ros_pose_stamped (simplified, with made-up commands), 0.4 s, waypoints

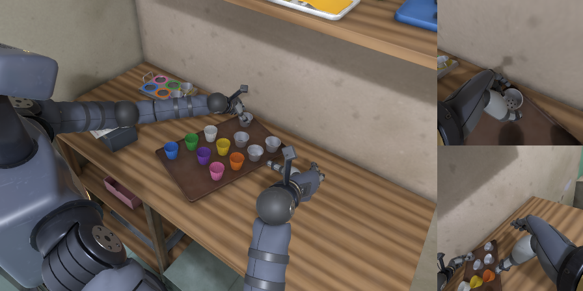R 576 -254 267, 45 76 -47, 81 -57 -14, 96, tips 15 -12 123, 21 106 124, 4 106 125, -13 107 122, -28 104 102. L 797 146 58, 52 -33 -79, -52 -85 1, 45, tips 15 -5 125, 15 -88 126, 6 -44 74, -10 -41 66, -21 -39 59. Base. Camera 92 -531 863, 45 53 -71, 78 -62 3
right_pose: {position: {x: 0.5756, y: -0.2536, z: 0.2669}, orientation: {x: -0.776, y: -0.363, z: -0.427, w: 0.289}}
right_gripper: {position: 0.0960}
right_thumb: {thumb_x: 0.0149, thumb_y: -0.0120, thumb_z: 0.1231}
right_index: {index_x: 0.0211, index_y: 0.1056, index_z: 0.1242}
right_middle: {middle_x: 0.0039, middle_y: 0.1063, middle_z: 0.1253}
right_ring: {ring_x: -0.0126, ring_y: 0.1067, ring_z: 0.1216}
right_little: {little_x: -0.0282, little_y: 0.1044, little_z: 0.1022}
left_pose: {position: {x: 0.7971, y: 0.1459, z: 0.0577}, orientation: {x: 0.911, y: -0.254, z: 0.313, w: 0.091}}
left_gripper: {position: 0.0453}
left_thumb: {thumb_x: 0.0152, thumb_y: -0.0054, thumb_z: 0.1247}
left_index: {index_x: 0.0147, index_y: -0.0879, index_z: 0.1257}
left_middle: {middle_x: 0.0062, middle_y: -0.0435, middle_z: 0.0740}
left_ring: {ring_x: -0.0097, ring_y: -0.0407, ring_z: 0.0656}
left_little: {little_x: -0.0212, little_y: -0.0392, little_z: 0.0595}
base: {forward: 0.0000, left: 0.0000, turn_left: 0.000}

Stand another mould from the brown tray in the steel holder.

right_pose: {position: {x: 0.5754, y: -0.2536, z: 0.2670}, orientation: {x: -0.772, y: -0.371, z: -0.427, w: 0.289}}
left_pose: {position: {x: 0.7974, y: 0.1458, z: 0.0453}, orientation: {x: 0.911, y: -0.254, z: 0.313, w: 0.091}}
left_gripper: {position: 0.0385}
left_thumb: {thumb_x: 0.0152, thumb_y: -0.0095, thumb_z: 0.1247}
left_index: {index_x: 0.0151, index_y: -0.0834, index_z: 0.1257}
left_middle: {middle_x: 0.0062, middle_y: -0.0435, middle_z: 0.0727}
left_little: {little_x: -0.0210, little_y: -0.0392, little_z: 0.0596}
